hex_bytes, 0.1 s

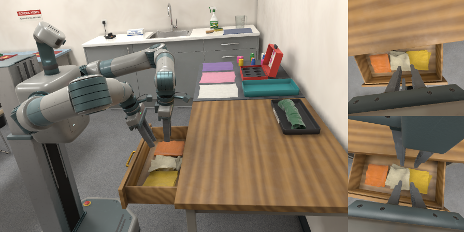R -150 615 1082, 32 94 9, -14 14 -98, 28. L -79 584 1068, -6 99 15, -13 14 -98, 31. Base. Camera 1497, -4 42 91, 100 9 0

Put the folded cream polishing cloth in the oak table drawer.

7E87F87FB7DA7E37F8CAD81677A7BC7DA7FF7C1BA0800800800
